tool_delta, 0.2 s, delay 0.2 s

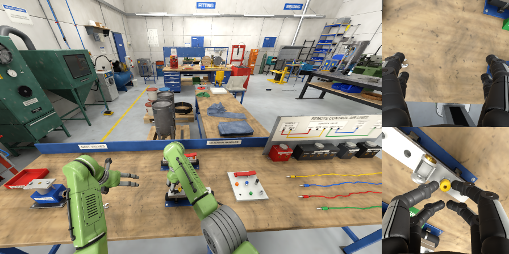R -69 633 403, 0 100 0, -75 0 -66, 19, tips 18 -17 146, 18 17 146, -18 9 144, -18 -9 144. L -338 575 375, 7 92 38, 98 -15 17, 126, tips 18 74 147, 18 -74 147, -18 -74 147, -18 74 147. Base. Camera 733, 0 54 84, 100 0 0

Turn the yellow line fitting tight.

R507513500500500400502t500499500i500501500m500508502r500491502 L500500500 B500500500
